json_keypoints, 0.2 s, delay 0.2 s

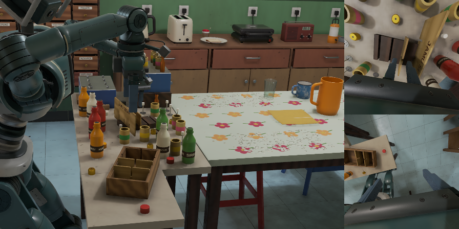R 306 -371 428, 0 0 -100, 0 -100 0, 110. L 443 492 107, -1 0 -100, -97 -25 1, 26. Base. Camera 157 -1558 838, 20 91 -35, 98 -20 5
{"right": {"points": [305.7, -370.9, 548.5, 305.7, -305.8, 428.5, 305.7, -435.8, 428.4]}, "left": {"points": [444.2, 491.3, 227.1, 420.6, 486.3, 107.4, 464.9, 497.6, 106.9]}, "base": [0.0, 0.0, 0.000]}

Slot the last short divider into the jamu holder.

{"right": {"points": [305.9, -370.9, 548.7, 305.9, -305.9, 428.8, 305.9, -435.9, 428.7]}, "left": {"points": [440.7, 490.8, 194.7, 418.1, 485.8, 74.7, 462.4, 497.2, 74.6]}, "base": [-0.1, 0.0, 0.000]}
